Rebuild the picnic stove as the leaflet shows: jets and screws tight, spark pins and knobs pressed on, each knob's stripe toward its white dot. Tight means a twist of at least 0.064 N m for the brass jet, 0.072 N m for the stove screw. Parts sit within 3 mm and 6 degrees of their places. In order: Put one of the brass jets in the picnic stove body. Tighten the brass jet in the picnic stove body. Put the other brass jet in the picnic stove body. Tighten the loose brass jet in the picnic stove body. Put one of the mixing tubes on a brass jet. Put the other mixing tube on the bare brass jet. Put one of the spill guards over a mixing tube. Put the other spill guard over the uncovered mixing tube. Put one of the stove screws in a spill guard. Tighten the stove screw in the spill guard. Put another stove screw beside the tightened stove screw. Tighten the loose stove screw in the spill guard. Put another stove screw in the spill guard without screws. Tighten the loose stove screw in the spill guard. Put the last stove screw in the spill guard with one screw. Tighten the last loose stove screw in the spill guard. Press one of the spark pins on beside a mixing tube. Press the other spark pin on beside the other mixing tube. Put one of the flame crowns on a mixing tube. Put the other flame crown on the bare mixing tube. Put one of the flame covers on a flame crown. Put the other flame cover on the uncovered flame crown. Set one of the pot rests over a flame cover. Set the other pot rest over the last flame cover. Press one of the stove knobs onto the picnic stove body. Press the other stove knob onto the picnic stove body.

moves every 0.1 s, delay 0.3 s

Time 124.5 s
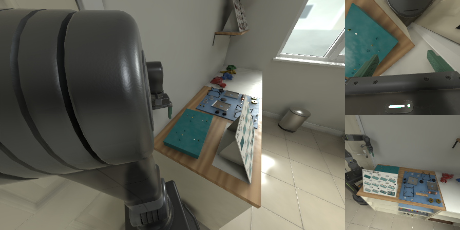C539 R488601356500600500406500466110e490518267 E480538

hold
E491503
E470510
E438520
E404531
E376541
E358547
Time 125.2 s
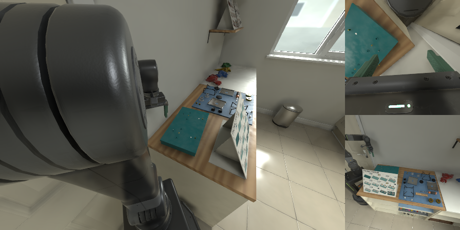C540 R483601355500600500407500462110e488518266 E478539

E352549
E359546
E377540
E406531
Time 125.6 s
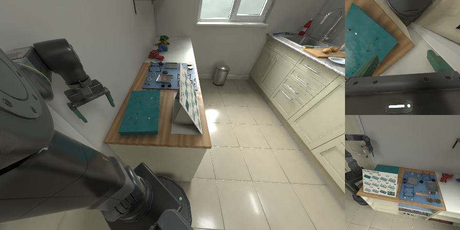C550 R420597325500600500440500420110e470514252 E447549

E442519
hold
hold
hold
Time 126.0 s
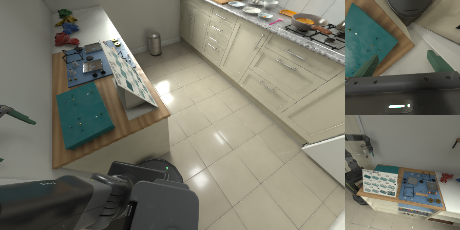C560 R383593272500600500487500401110e463510232 E418559

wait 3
E501500
E513498
E536494
E567488
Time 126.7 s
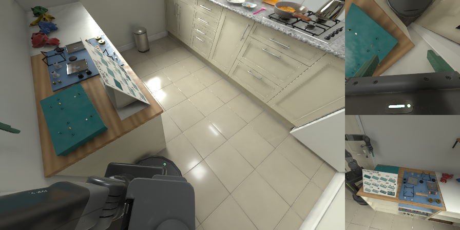C561 R381593264500600500493500400110e463509230 E414560

E599482
E627478
E646474
E656473
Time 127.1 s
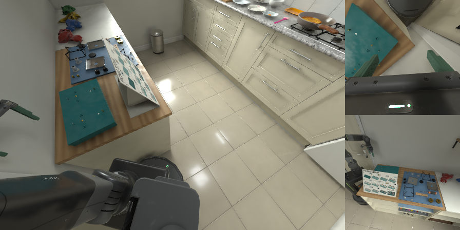C560 R386593279500600500481500402110e463510235 E421559

E656473
E646475
E627478
E599482
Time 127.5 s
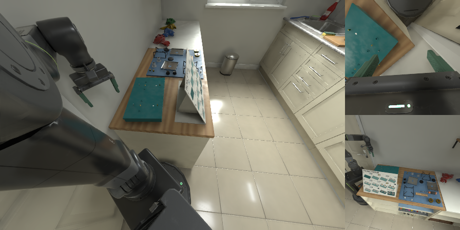C553 R443596342500600500425500434110e476512259 E459552

E564488
hold
hold
hold
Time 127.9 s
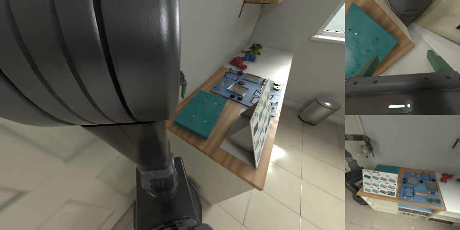C548 R504597358500600500403500477110e495514269 E487547

hold
hold
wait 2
R500498500
R500493500e500493500
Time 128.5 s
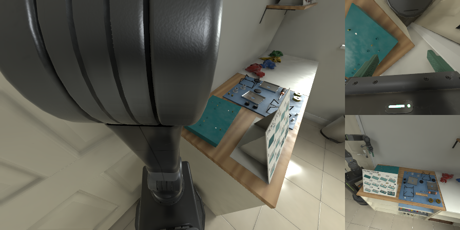C547 R519598357500600500401500489110e500515270 E494546

R500486500e500486500
R500481500e500480500
R500476500e500479499
R500474500e500479499
R499477500e500479499
